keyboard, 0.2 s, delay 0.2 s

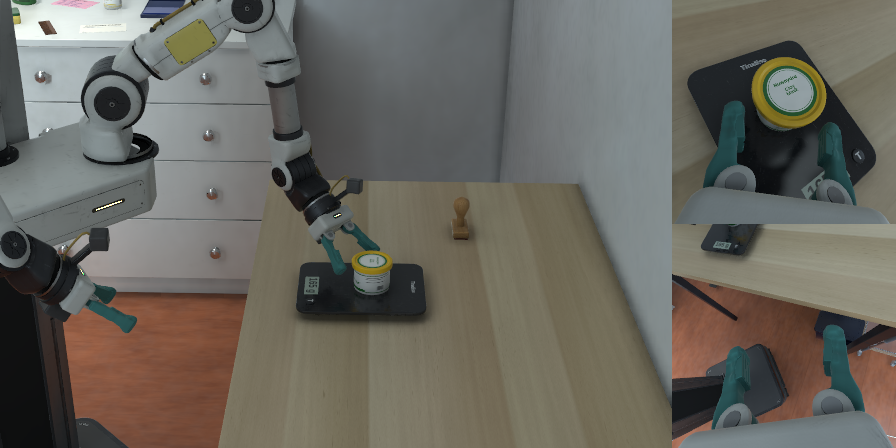R -304 786 1273, 65 66 37, 49 0 -87, 72. L 38 901 1626, 57 62 -53, -68 0 -73, 72. Camera 962, 0 46 89, 100 0 0

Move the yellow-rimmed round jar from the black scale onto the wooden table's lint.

L> d5 f5 s5 x23
